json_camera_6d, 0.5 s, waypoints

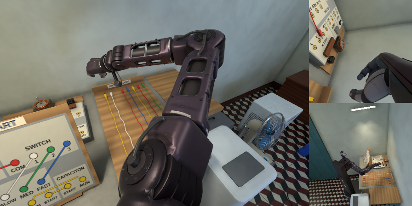R -246 -117 612, -24 14 96, -97 -6 -24, 12, tips 12 23 105, 13 57 105, 5 37 62, -8 34 55, -18 33 50. Base. Head -80 42. Camera 550, 0 -74 -67
{"arm": {"position": [-0.246, -0.117, 0.612], "rotation": [-0.020, 0.988, -0.154, -0.969, -0.057, -0.239], "gripper": 0.012, "thumb": [0.012, 0.023, 0.105], "index": [0.013, 0.057, 0.105], "middle": [0.005, 0.037, 0.062], "ring": [-0.008, 0.034, 0.055], "little": [-0.018, 0.033, 0.050]}, "base": [0.000, 0.000, 0.000], "head": [-1.396, 0.734]}

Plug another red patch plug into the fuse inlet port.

{"arm": {"position": [-0.246, -0.075, 0.649], "rotation": [-0.020, 0.988, -0.154, -0.970, -0.057, -0.238], "gripper": 0.012, "thumb": [0.012, 0.023, 0.105], "index": [0.013, 0.057, 0.106], "middle": [0.005, 0.037, 0.062], "ring": [-0.009, 0.034, 0.055], "little": [-0.017, 0.033, 0.050]}, "base": [0.000, 0.000, 0.000], "head": [-1.396, 0.734]}
